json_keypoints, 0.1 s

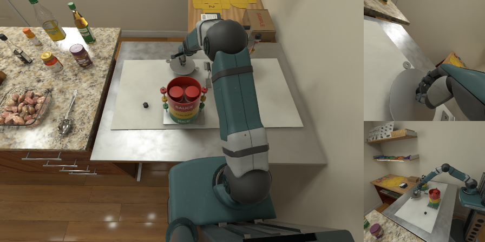R 740 108 72, 0 0 -100, 99 14 0, 16, tips 16 33 123, 23 64 125, 6 64 124. Base. Head -4 62. Camera 5 168 764, 46 -3 -89, -7 -100 0
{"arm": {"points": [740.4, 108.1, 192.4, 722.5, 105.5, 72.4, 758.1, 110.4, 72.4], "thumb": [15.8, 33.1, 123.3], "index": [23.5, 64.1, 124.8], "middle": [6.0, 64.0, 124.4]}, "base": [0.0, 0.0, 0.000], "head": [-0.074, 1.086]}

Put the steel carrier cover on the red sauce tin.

{"arm": {"points": [728.6, 110.1, 229.3, 718.1, 107.2, 109.3, 738.6, 110.4, 109.2], "thumb": [17.8, 63.0, 109.4], "index": [20.8, 48.0, 118.7], "middle": [5.8, 49.7, 117.4]}}
